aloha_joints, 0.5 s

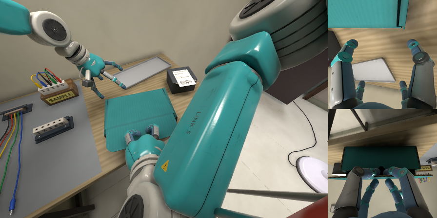R joints 56 2 -113 106 6 -107 85, 278 -4 104, 76 2 -65, 46 70 55, 20, tips 0 -16 120, 12 0 119, 0 18 120, -20 0 121. L joints 75 24 -103 58 107 -35 -6, 553 79 102, 16 -34 -93, -65 67 -36, 126, tips 0 70 123, 70 0 123, 0 -69 123, -70 0 123. Torso joints 611. Base. Head -17 53. Camera 146 -22 396, 57 -18 -80, -30 -95 0
[1.302, 0.419, -1.800, 1.020, 1.859, -0.613, -0.104, 1.00, 0.000, 0.070, 0.123, 0.070, 0.000, 0.123, 0.000, -0.069, 0.123, -0.070, 0.000, 0.123, 0.983, 0.039, -1.972, 1.851, 0.108, -1.859, 1.485, 0.16, 0.000, -0.016, 0.120, 0.012, 0.000, 0.119, 0.000, 0.018, 0.120, -0.020, 0.000, 0.121, 0.611, 0.000, 0.000, 0.000, -0.301, 0.929]

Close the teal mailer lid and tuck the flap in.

[1.301, 0.418, -1.799, 1.018, 1.860, -0.614, -0.106, 1.00, 0.000, 0.070, 0.123, 0.070, 0.000, 0.123, 0.000, -0.070, 0.123, -0.070, 0.000, 0.123, 0.988, 0.052, -1.951, 1.863, 0.138, -1.843, 1.468, 0.03, 0.000, -0.008, 0.116, 0.002, 0.000, 0.113, 0.000, 0.002, 0.113, -0.002, 0.000, 0.113, 0.610, 0.000, 0.000, 0.000, -0.301, 0.928]
